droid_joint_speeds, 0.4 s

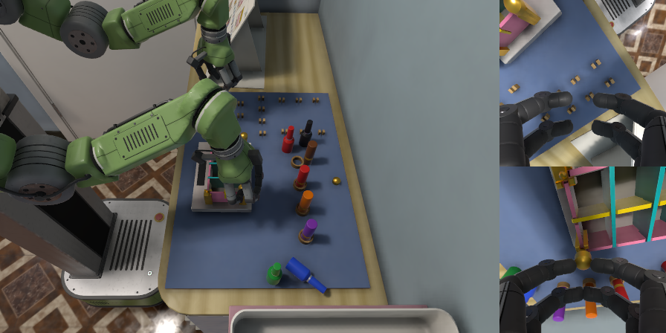R joints -12 -9 50 74 35 -121 -28, 551 -127 976, 30 -5 -95, 19 98 0, 14, tips 18 -14 131, 18 16 131, -18 6 131, -18 -6 131. L joints -1 -21 70 67 115 154 76, 463 190 997, 0 0 -100, -77 64 0, 21, tips 18 18 130, 18 -19 131, -18 -19 131, -18 19 131. Torso joints 808. Base. Camera 531 -461 1570, 2 55 -83, 100 -1 2

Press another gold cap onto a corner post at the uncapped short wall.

[0.00, 0.06, -0.02, -0.09, 0.02, -0.03, 0.02, 1.00, 0.000, 0.000, 0.000, 0.000, 0.000, 0.000, 0.000, 0.000, 0.000, 0.000, 0.000, 0.000, 0.00, 0.00, 0.00, 0.00, 0.00, 0.00, 0.00, 0.83, 0.000, 0.000, 0.000, 0.000, 0.000, 0.000, 0.000, 0.000, 0.000, 0.000, 0.000, 0.000, 0.000, 0.000, 0.000, 0.000]
